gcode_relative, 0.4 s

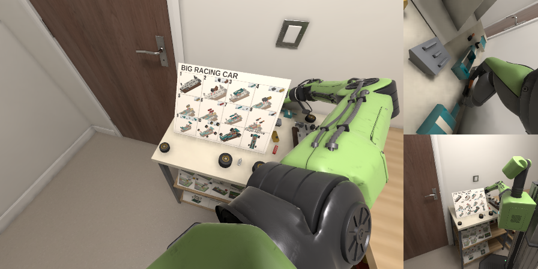R 365 -719 16, 30 -40 -87, 79 61 0, 33, tips 15 14 125, 15 80 125, 6 43 74, -10 40 66. Base. Head -38 52. Camera 109 -47 557, 48 -38 -79, -61 -79 0

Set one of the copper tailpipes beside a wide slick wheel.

G91 G1 X0.5 Y0.5 Z-0.2 A0.0 B0.0 C0.0 S33.0
